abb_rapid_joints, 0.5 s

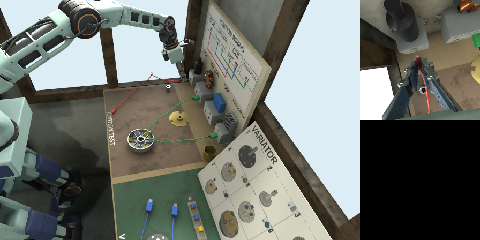R joints -27 64 6 51 -22 48 40, 720 325 94, 37 -1 -93, 0 -100 1, 11. Torso joints 362. Base. Camera 399 -578 796, 24 65 -72, 96 -26 9
MoveAbsJ [-26.5,63.7,6.1,50.6,-21.5,48.4,40.4], vmax, fine, tool0;
g_MoveTo 11.0;
Set_torso [362.1];
Set_base [0.0,0.0,0.0];

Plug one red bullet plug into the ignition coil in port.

MoveAbsJ [-25.9,69.0,7.0,39.9,-20.8,53.5,37.3], vmax, fine, tool0;
g_MoveTo 0.2;
